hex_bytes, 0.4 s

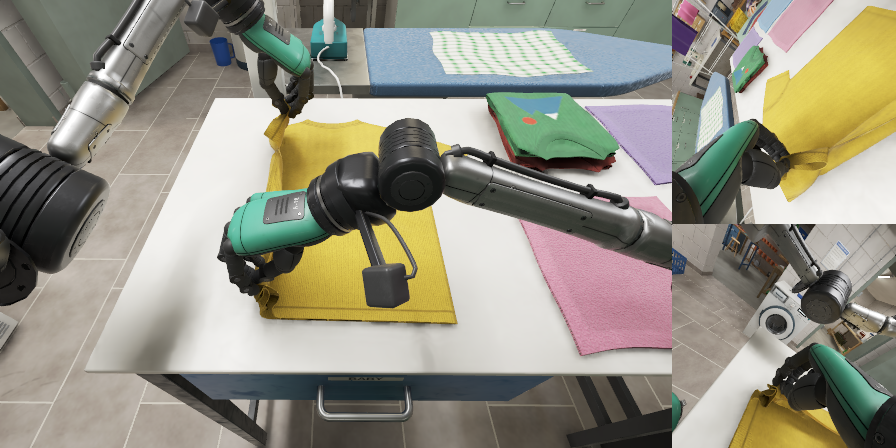R -90 330 192, -25 97 0, -97 -25 1, 0, tips 12 51 120, 25 51 124, 3 59 126, -12 50 122, -28 52 110. L -86 285 490, -16 98 13, -99 -16 -5, 0, tips 13 -48 120, 17 -60 125, 3 -55 125, -12 -51 122, -27 -53 109. Base. Head 0 42. Camera 1281, 0 76 64, 100 0 0

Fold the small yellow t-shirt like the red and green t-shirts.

80073E8096FE7FF803FFF80080080080080080080080080080080080080080080082C5A08867A475998CFFF8008008008048127F97FB8147FE800800800800800800800800800800800
